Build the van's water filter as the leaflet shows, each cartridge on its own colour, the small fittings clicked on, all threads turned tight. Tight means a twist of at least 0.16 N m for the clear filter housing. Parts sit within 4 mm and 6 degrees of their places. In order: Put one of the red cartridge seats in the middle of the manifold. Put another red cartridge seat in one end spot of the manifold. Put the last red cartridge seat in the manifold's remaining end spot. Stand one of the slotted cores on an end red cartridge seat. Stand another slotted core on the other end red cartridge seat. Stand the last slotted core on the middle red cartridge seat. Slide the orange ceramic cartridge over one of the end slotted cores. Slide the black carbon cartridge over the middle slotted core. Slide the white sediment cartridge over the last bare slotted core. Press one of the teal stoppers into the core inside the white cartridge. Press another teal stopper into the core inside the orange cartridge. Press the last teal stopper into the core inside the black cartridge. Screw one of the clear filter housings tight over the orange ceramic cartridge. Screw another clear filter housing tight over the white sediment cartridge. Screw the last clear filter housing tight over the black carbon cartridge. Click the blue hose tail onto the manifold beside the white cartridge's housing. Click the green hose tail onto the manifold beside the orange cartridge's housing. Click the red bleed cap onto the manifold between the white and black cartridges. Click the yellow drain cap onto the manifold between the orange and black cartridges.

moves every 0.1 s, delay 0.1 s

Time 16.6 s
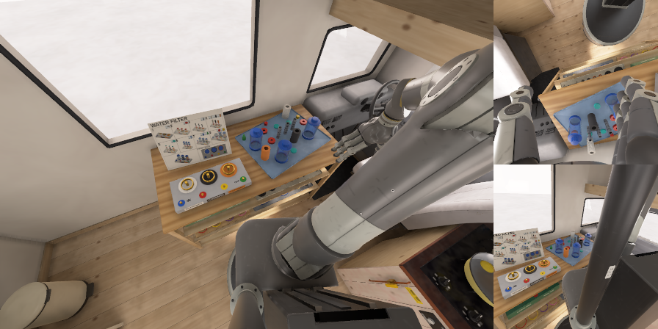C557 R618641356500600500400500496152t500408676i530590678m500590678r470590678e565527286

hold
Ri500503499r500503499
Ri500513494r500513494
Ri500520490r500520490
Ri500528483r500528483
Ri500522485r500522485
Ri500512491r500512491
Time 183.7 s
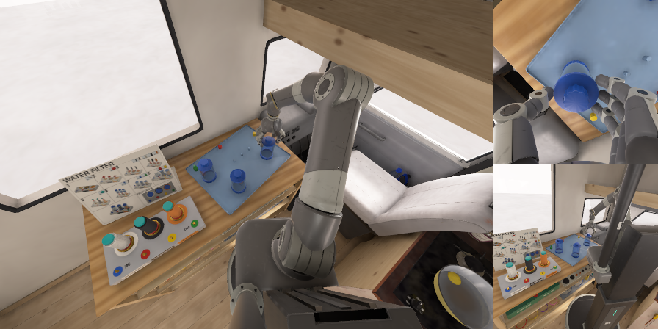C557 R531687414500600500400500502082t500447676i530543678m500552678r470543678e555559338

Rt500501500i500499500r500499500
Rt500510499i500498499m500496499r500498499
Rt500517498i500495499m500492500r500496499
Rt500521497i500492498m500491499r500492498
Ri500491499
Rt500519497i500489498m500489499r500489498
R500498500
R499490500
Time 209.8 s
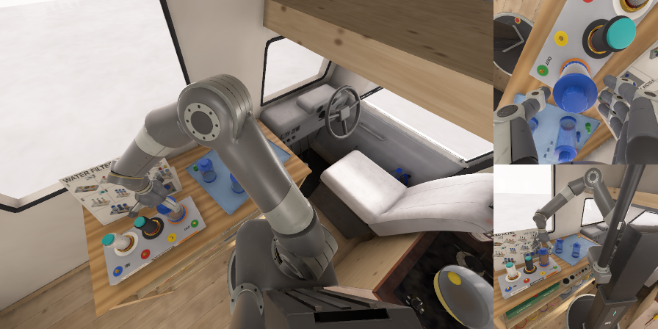C557 R408676311499600500405499530094t500440676i530557678m500558678r470558678e486546306

R500500500500448500500
R501500500500448500500
R500500500500448500500
R500500500500448500500
R500499500500449500500
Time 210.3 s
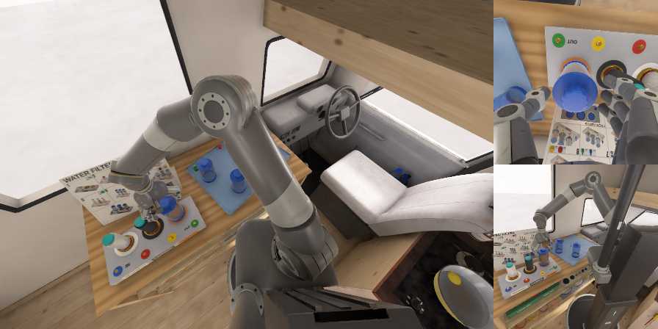C557 R408676311500600500424500435094t500440676i530557678m500558678r470558678e489549314

R500500500500451500500e504509514
R500500500501456500500
R500500500501462500500
R501500499500473500500
R501500500500483500500
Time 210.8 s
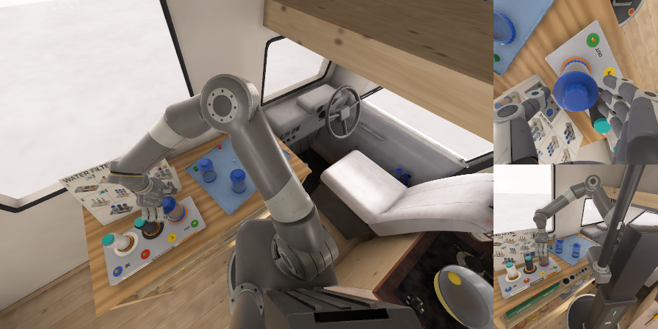C557 R408676311500600500503500400094t500440676i530557678m500558678r470558678e491553320

R500500501500491500500
hold
R500500499
hold
hold
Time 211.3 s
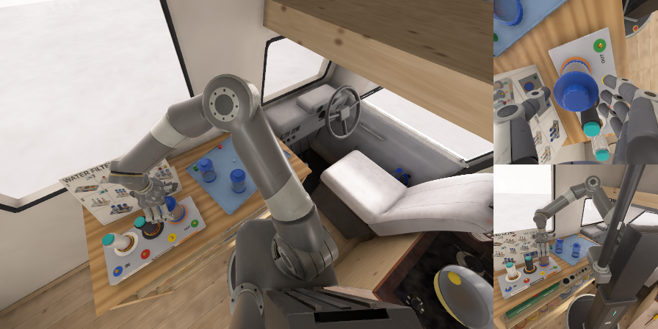C557 R408676311500600500520500402094t500440676i530557678m500558678r470558678e491554322

hold
R500500500500501500500t500507500i500492500m500493500r500492500
Rt500511500i500488500m500488500r500487500
R500499500500503500500i500488500m500488500r500487500
R500499500500505500500t500510500i500488500m500488500r500488500
R500500500500510500500t500498500i500488500m500501500r500488500
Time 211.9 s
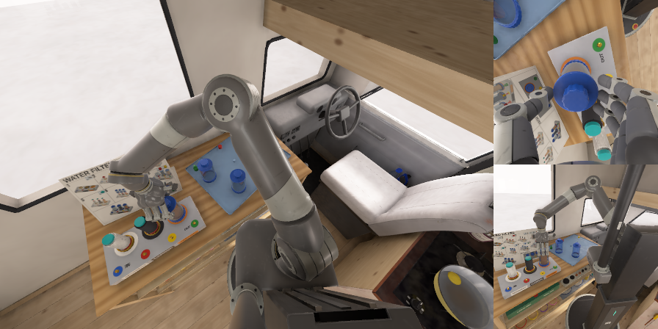C557 R408676311500600500517500401080t500447676i530548678m500550678r470547678e491554321

R500500500500517500500t500503499i500501500m500498499r500501500
R500500500500528500500t500509499i500502500m500495499r500502500
R501500501500537500500t500514498i500501499m500493499r500501499
R501500500500543500500t500512499i500497500r500498500e498495492
R500500499500547500500t500513499i500494500m500490500r500496500
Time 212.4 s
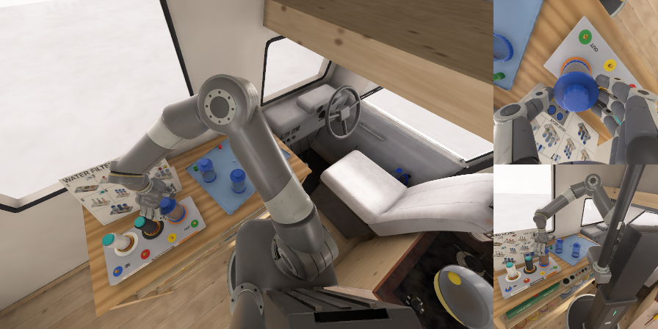C557 R408676312500600500466500406078t500449676i530543678m500551678r470542677e490552318

R500499498500550500500i500494500m500489500
R500499498500550500500
R500500498500549500500i500496499
R500500498500549500500m500490499
R499500498500550500500
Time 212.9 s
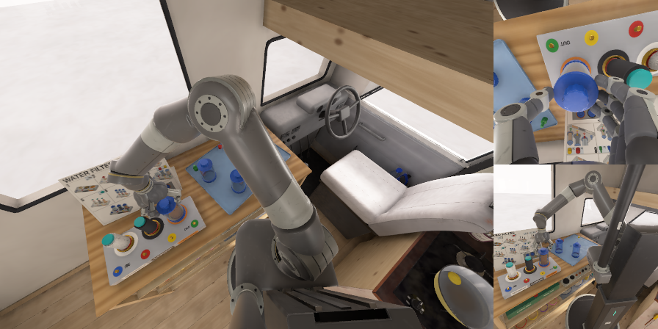C557 R408676312500600500404500474078t500449676i530542678m500550678r470540678e488548311

R499500498500549500500
R499500498500549501500
R499500498500549501500
R498500498500549500500
R498500499500549500500
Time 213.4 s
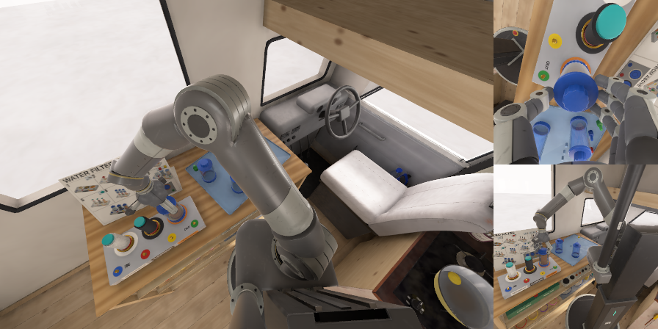C557 R408676312500600500423500564078t500449676i530541678m500550678r470540678e485545304

R498500499500549501500e496497489
R498500499500550501500
R498500499500549501500
R497500499500549500500
R497500500500549500500
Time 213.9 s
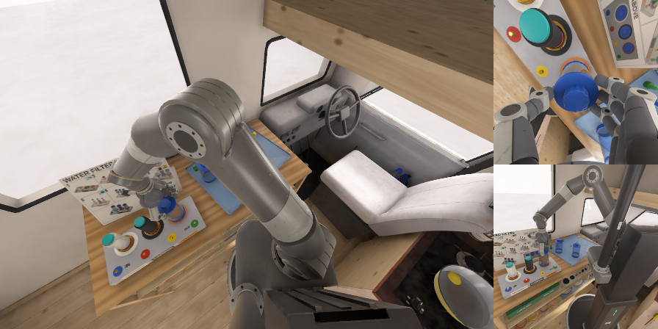C557 R408676311500600500508500600078t500449676i530542678m500550678r470540678e482543296

R498500500500549501500
R498500500500549501500
R498500501500548500500
R498500501500542500500
R499500501501535500500
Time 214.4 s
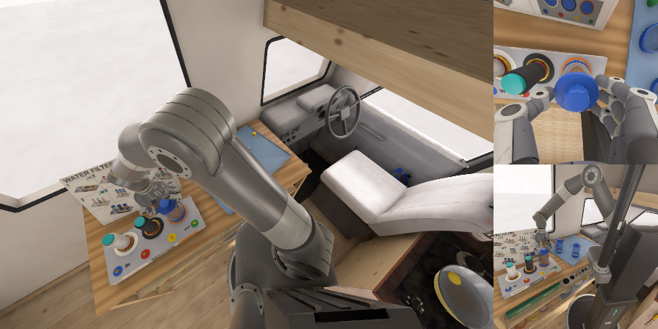C557 R408676311500600499585500553078t500450676i530542678m500551678r470541678e479542288

R499500501501527500500
R499500501500522500500
R501500499500519500500i500498500m500487499r500493499
R501500498500516500500
R500500499500513500500
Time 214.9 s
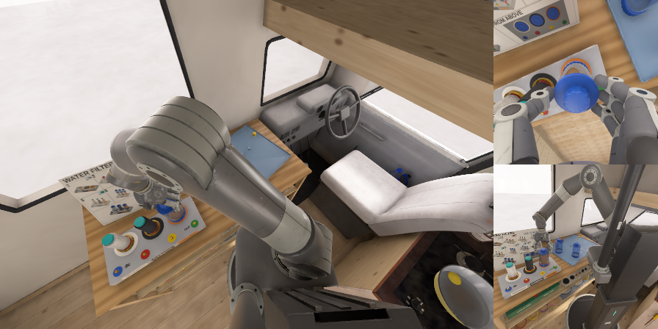C557 R408676311500600500599500511078t500450676i530541678m500551678r470542678e477542283

R500500500500510500500
R500500500500507500500
hold
hold
Rt500509499m500491500r500496500
R500501500t500503500i500499500m500497500r500499500
